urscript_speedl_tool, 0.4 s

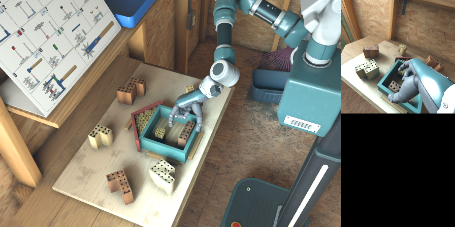R 41 928 752, -9 90 -42, -98 -1 20, 50, tips 15 2 124, 15 91 125, 6 43 74, -10 40 66, -22 40 59. Base. Camera 1077, 0 75 66, 100 1 0

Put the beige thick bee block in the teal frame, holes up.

speedl(in_tool([0.087, 0.028, 0.041, 0.27, -0.13, -0.60]), a=5)
rq_move(121)
set_thumb([0.000, 0.000, 0.000])
set_index([0.000, 0.000, 0.000])
set_middle([0.000, 0.000, 0.000])
set_ring([0.000, 0.000, 0.000])
set_little([0.000, 0.000, 0.000])
set_base([0.000, 0.000, 0.000])
